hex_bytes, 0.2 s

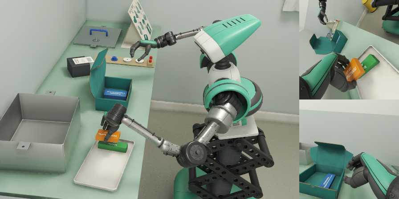R -14 807 1723, -48 71 -51, -87 -45 19, 25, tips 14 27 124, 21 67 125, 5 67 126, -12 68 122, -28 69 109. L -109 911 1162, -37 93 7, -17 0 -99, 50, tips 15 -14 124, 21 -79 125, 4 -79 125, -12 -74 121, -27 -75 109. Base. Camera 1814, 4 53 85, 100 -7 0

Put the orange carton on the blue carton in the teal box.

800800800800800800BBE8008008008008008008008008008008008008008008007815CE7E07E08047C2A2B8008008008008008008008008007F18027FF800800800800800800
